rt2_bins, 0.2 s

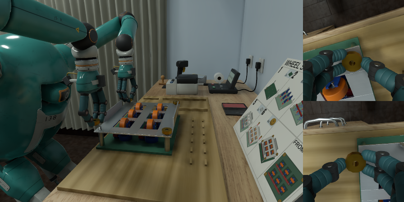R 391 -161 869, 0 0 -100, 2 100 0, 20, tips 0 -18 145, 12 19 146, -12 18 146. L 393 146 849, 2 -2 -100, 34 94 -1, 18, tips 0 18 145, 12 -17 146, -12 -17 146. Base. Camera 680 -649 1083, -22 93 -29, 98 22 -4

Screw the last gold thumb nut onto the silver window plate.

0 128 131 128 128 128 197 246 128 128 128 128 128 128 128 128 128 128 128 128 128 128 128 248 128 128 128 128 128 128 128 128 128 128 128 128
